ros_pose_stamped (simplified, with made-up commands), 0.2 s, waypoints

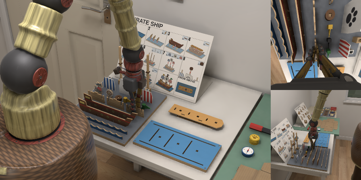R 563 83 29, 0 -1 -100, 98 20 0, 4. Base. Camera -508 -922 1207, 59 55 -59, 67 -74 -2
pose: {position: {x: 0.5626, y: 0.0829, z: 0.0289}, orientation: {x: 0.631, y: 0.776, z: -0.001, w: 0.003}}
gripper: {position: 0.0035}
base: {forward: 0.0000, left: 0.0000, turn_left: 0.000}

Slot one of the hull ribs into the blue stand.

pose: {position: {x: 0.5628, y: 0.0828, z: 0.0290}, orientation: {x: 0.631, y: 0.776, z: 0.000, w: -0.002}}
gripper: {position: 0.0000}
base: {forward: -0.0005, left: 0.0003, turn_left: 0.000}
